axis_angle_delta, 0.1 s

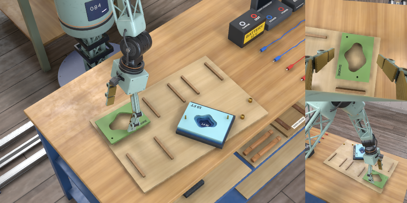R 755 -310 76, -2 -31 -95, -100 6 0, 146. Camera 1712 -822 1500, -51 36 -78, 62 78 -5

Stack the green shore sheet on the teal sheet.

position: 0.0 0.0 -1.7; rotation: -0.54 0.24 0.81 0.1
